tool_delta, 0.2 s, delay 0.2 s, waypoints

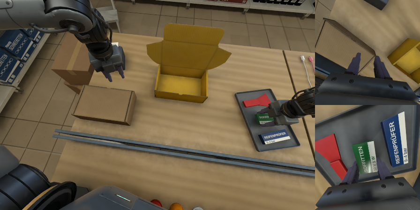R 507 573 152, 0 100 0, 2 0 -100, 51. L -170 425 293, 1 100 -1, 94 0 33, 40. Base. Camera 1465, 0 93 36, 100 0 0

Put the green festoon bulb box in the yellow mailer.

R470489420500500488498 L500501500499501500500 B500500500
